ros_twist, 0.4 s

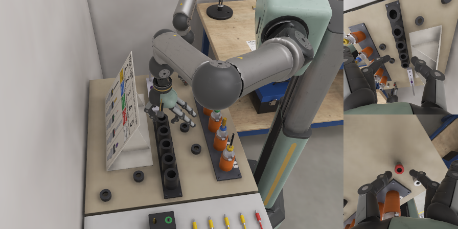R 386 -205 918, -4 -6 -100, -39 -92 7, 39, tips 0 -29 145, 23 102 129, 0 28 147, -23 102 130. L 416 281 1136, -2 -1 -100, 100 0 -2, 46, tips 0 33 145, 23 -103 129, 0 -31 147, -23 -102 129. Base. Camera 289 984 1951, 9 -66 -74, -99 -15 1

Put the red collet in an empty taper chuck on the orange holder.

right_twist: {linear: {x: 0.001, y: -0.004, z: -0.055}, angular: {x: 0.00, y: 0.00, z: 0.00}}
right_gripper: {position: 0.025}
right_thumb: {thumb_x: 0.000, thumb_y: 0.019, thumb_z: 0.003}
right_index: {index_x: 0.000, index_y: 0.001, index_z: -0.004}
right_middle: {middle_x: 0.000, middle_y: -0.019, middle_z: 0.002}
right_ring: {ring_x: 0.000, ring_y: 0.000, ring_z: -0.004}
left_twist: {linear: {x: 0.000, y: 0.000, z: 0.000}, angular: {x: 0.00, y: 0.00, z: 0.00}}
left_gripper: {position: 0.046}
left_thumb: {thumb_x: 0.000, thumb_y: 0.000, thumb_z: 0.000}
left_index: {index_x: 0.000, index_y: 0.000, index_z: 0.000}
left_middle: {middle_x: 0.000, middle_y: 0.000, middle_z: 0.000}
left_ring: {ring_x: 0.000, ring_y: 0.000, ring_z: 0.000}
cmd_vel: {linear: {x: 0.000, y: 0.000}, angular: {z: 0.000}}
